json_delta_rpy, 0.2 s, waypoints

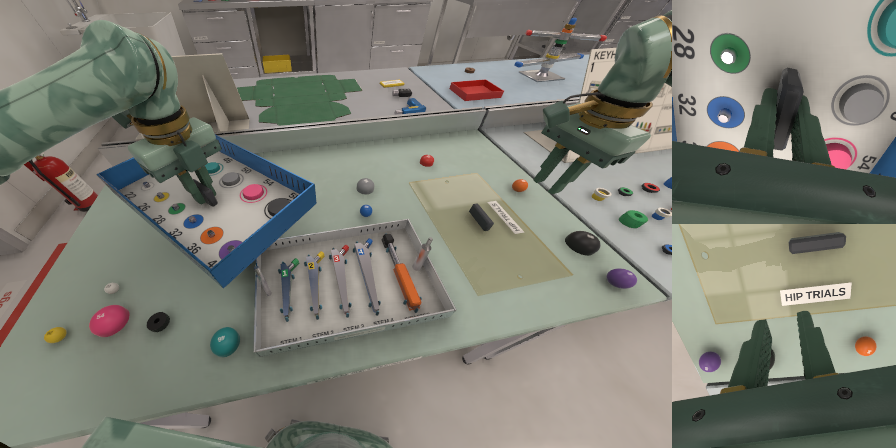R 603 -339 161, 0 -1 -100, 90 44 -1, 24. L 492 308 147, 0 0 -100, 89 -46 0, 14. Base. Camera 192 11 456, 64 9 -76, 14 -99 0

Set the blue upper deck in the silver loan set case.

{"right": {"position": {"x": -0.2, "y": -0.2, "z": 0.0}}, "left": {"position": {"x": -14.9, "y": -54.7, "z": 4.8}, "rotation": {"roll": -0.4, "pitch": 0.0, "yaw": 7.9}, "grip": 0.00}}
